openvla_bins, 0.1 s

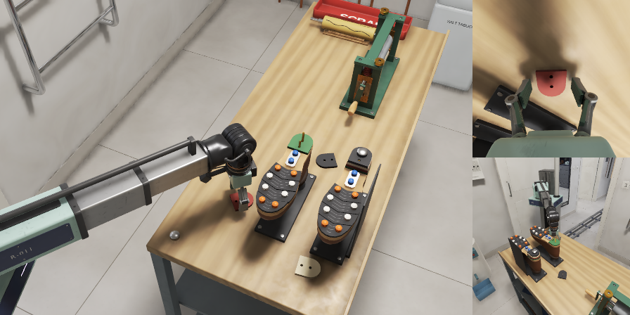R 7 110 1475, 1 66 75, -30 -72 63, 71. Base. Camera 1210, -1 -66 -75

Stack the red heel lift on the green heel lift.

128 129 129 128 128 128 190 128 128 128
